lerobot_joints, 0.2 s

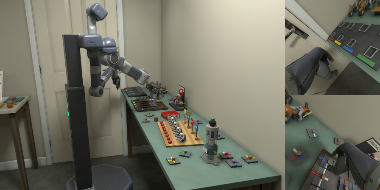R joints -21 60 -68 46 18 -76 82, 561 135 47, -1 1 -100, 98 -20 -1, 19, tips 15 23 125, 15 68 126, 6 45 67, -10 40 60, -21 39 54. L joints 65 2 -23 115 -10 -81 17, 334 470 77, 0 0 -100, -50 -87 0, 20, tips 15 -23 125, 15 -72 126, 6 -44 74, -10 -41 66, -21 -39 60. Torso joints 612. Base. Camera -291 -1614 566, 38 89 -25, 92 -39 -2
{"right_j1.pos": -21.1, "right_j2.pos": 60.3, "right_j3.pos": -68.0, "right_j4.pos": 46.2, "right_j5.pos": 17.8, "right_j6.pos": -75.7, "right_j7.pos": 82.0, "right_grip.pos": 19, "right_thumb_x.pos": 14.5, "right_thumb_y.pos": 23.1, "right_thumb_z.pos": 124.7, "right_index_x.pos": 15.2, "right_index_y.pos": 68.1, "right_index_z.pos": 125.9, "right_middle_x.pos": 6.3, "right_middle_y.pos": 45.4, "right_middle_z.pos": 66.6, "right_ring_x.pos": -9.7, "right_ring_y.pos": 40.2, "right_ring_z.pos": 59.8, "right_little_x.pos": -21.5, "right_little_y.pos": 39.1, "right_little_z.pos": 54.1, "left_j1.pos": 65.2, "left_j2.pos": 1.9, "left_j3.pos": -23.2, "left_j4.pos": 115.3, "left_j5.pos": -10.4, "left_j6.pos": -81.4, "left_j7.pos": 16.5, "left_grip.pos": 21, "left_thumb_x.pos": 14.8, "left_thumb_y.pos": -22.9, "left_thumb_z.pos": 124.7, "left_index_x.pos": 14.7, "left_index_y.pos": -71.7, "left_index_z.pos": 125.8, "left_middle_x.pos": 6.4, "left_middle_y.pos": -43.6, "left_middle_z.pos": 74.1, "left_ring_x.pos": -9.6, "left_ring_y.pos": -40.5, "left_ring_z.pos": 66.2, "left_little_x.pos": -21.2, "left_little_y.pos": -39.4, "left_little_z.pos": 59.6, "t1.pos": 611.6, "forward.pos": 0.0, "left.pos": 0.0, "turn_left.pos": 0.0}

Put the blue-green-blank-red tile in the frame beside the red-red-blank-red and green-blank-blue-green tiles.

{"right_j1.pos": -17.4, "right_j2.pos": 59.6, "right_j3.pos": -68.0, "right_j4.pos": 51.6, "right_j5.pos": 17.1, "right_j6.pos": -79.6, "right_j7.pos": 82.6, "right_grip.pos": 21, "right_thumb_x.pos": 14.6, "right_thumb_y.pos": 22.4, "right_thumb_z.pos": 124.6, "right_index_x.pos": 15.0, "right_index_y.pos": 71.0, "right_index_z.pos": 125.8, "right_middle_x.pos": 6.3, "right_middle_y.pos": 45.4, "right_middle_z.pos": 70.6, "right_ring_x.pos": -9.8, "right_ring_y.pos": 40.0, "right_ring_z.pos": 63.0, "right_little_x.pos": -21.6, "right_little_y.pos": 39.5, "right_little_z.pos": 57.7, "left_j1.pos": 63.2, "left_j2.pos": 2.7, "left_j3.pos": -24.7, "left_j4.pos": 116.0, "left_j5.pos": -10.9, "left_j6.pos": -83.2, "left_j7.pos": 17.7, "left_grip.pos": 21, "left_thumb_x.pos": 14.9, "left_thumb_y.pos": -22.9, "left_thumb_z.pos": 124.7, "left_index_x.pos": 14.6, "left_index_y.pos": -71.4, "left_index_z.pos": 125.7, "left_middle_x.pos": 6.3, "left_middle_y.pos": -44.0, "left_middle_z.pos": 73.5, "left_ring_x.pos": -9.7, "left_ring_y.pos": -40.5, "left_ring_z.pos": 65.8, "left_little_x.pos": -20.9, "left_little_y.pos": -39.5, "left_little_z.pos": 59.3, "t1.pos": 611.5, "forward.pos": 0.0, "left.pos": 0.0, "turn_left.pos": 0.0}
